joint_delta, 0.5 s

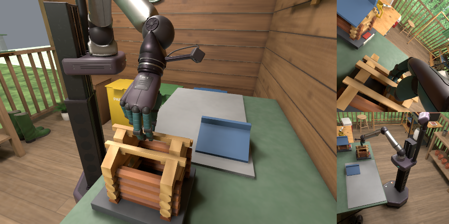R joints 72 54 15 69 124 -47 -96, 294 -614 206, 1 4 -100, -40 -92 -5, 9, tips 15 34 124, 24 58 125, 7 58 125, -10 43 56, -22 42 51. Torso joints 821. Base. Camera 305 -966 438, 9 89 -45, 100 -9 2

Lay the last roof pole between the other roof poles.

R473491469529461521558491t501508498i499496499m499496499r500500500l500500500 B500500500
